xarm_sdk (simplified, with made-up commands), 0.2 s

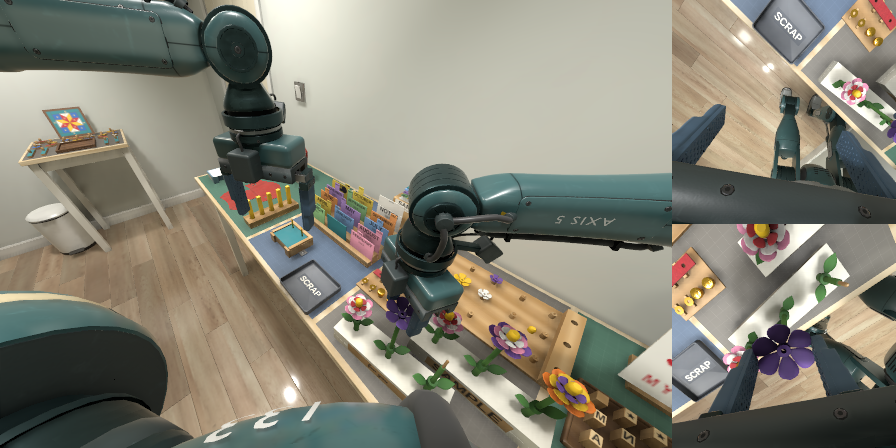R 334 -6 216, 0 0 -100, -80 -60 1, 52. L 353 222 341, 0 0 -100, 0 -100 0, 110. Base. Camera 110 29 550, 74 27 -62, 34 -94 0
right.set_servo_cartesian([333.6, -6.3, 216.4, 179.7, -0.1, -52.9])
right.set_gripper_position(404)
left.set_servo_cartesian([352.9, 222.1, 340.6, 180.0, 0.0, 0.1])
left.set_gripper_position(850)
base.move(0.0, 0.0, 0.0)

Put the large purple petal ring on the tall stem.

right.set_servo_cartesian([333.6, -6.3, 206.4, 179.7, 0.0, -52.9])
right.set_gripper_position(401)
left.set_servo_cartesian([352.9, 222.1, 340.3, 180.0, 0.0, 0.1])
base.move(0.1, 0.2, 0.0)
